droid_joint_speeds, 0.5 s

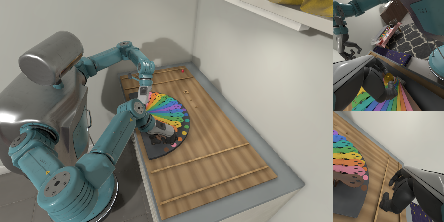R joints 132 46 -98 120 73 -79 75, 559 -169 124, 0 0 -100, 100 0 0, 13, tips 17 27 107, 17 67 108, 6 43 74. L joints 114 45 -87 114 113 -62 -29, 465 82 74, 0 0 -100, 7 100 0, 10, tips 18 -28 106, 18 -64 108, 6 -43 64. Torso joints 126. Base. Camera 539 -632 719, 5 74 -67, 100 -6 1

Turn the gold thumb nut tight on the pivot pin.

[0.01, 0.00, 0.01, 0.00, 0.01, -0.01, 0.00, 0.87, 0.000, 0.000, 0.000, 0.000, 0.000, 0.000, 0.000, 0.000, 0.000, -0.08, -0.59, 0.09, -0.76, 0.48, -1.07, -1.75, 1.00, 0.000, 0.000, 0.000, 0.000, 0.000, 0.000, 0.000, -0.004, -0.003, -0.003, 0.000, 0.000, 0.000]
